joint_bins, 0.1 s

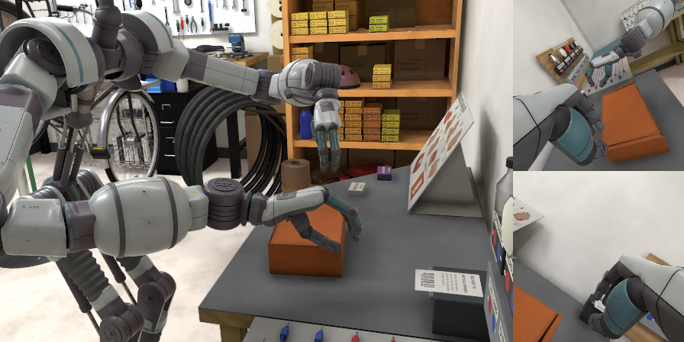R joints 64 59 -59 113 -17 -34 84, 790 -227 124, 66 16 -73, 71 18 68, 26, tips 21 35 153, 30 81 154, 6 81 154. L joints 81 49 -57 111 82 -57 -14, 681 77 177, 7 -16 -99, -41 90 -17, 20, tips 21 -38 153, 30 -78 155, 6 -78 154. Torso joints 460. Base. Camera 993 -1142 591, -36 87 -32, 93 37 -6

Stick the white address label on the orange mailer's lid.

117 120 143 117 98 139 148 56 128 128 128 128 128 128 128 128 128 128 128 128 128 128 128 128 43 128 128 128 128 128 128 128 128 128 128 128 128 128
